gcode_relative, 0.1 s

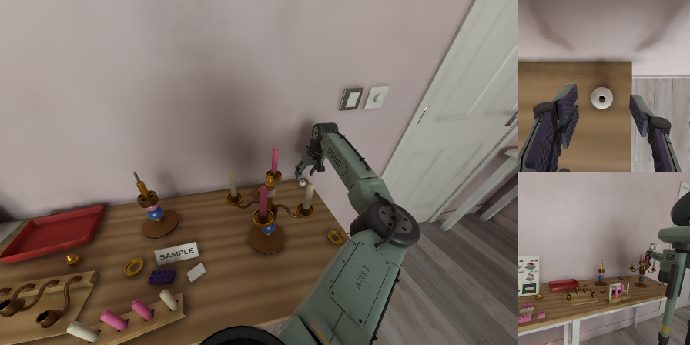R 826 -374 78, 31 0 -95, -1 -100 0, 60. Base. Camera 241 -19 561, 78 -18 -59, -22 -98 0

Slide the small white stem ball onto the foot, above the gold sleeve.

G4 P0
